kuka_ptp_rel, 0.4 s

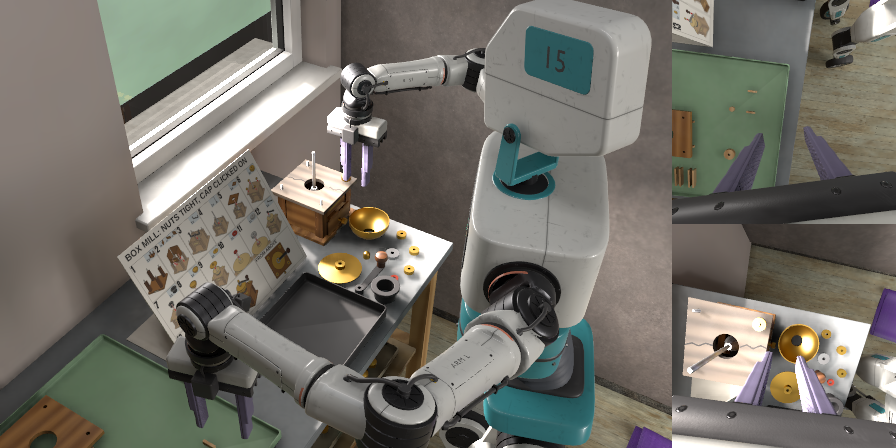R joints 88 69 -82 106 -89 96 142, 428 -355 171, -1 0 -100, -97 25 1, 38. L joints 124 62 -121 91 -75 90 -67, 470 400 227, 0 0 -100, -100 3 0, 64. Torso joints 377. Base. Camera 137 1009 1215, 18 -74 -65, -97 -24 0

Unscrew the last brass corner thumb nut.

R: PTP_REL {A1 -1.56, A2 -0.85, A3 0.17, A4 -12.24, A5 -1.92, A6 -1.36, A7 11.12}
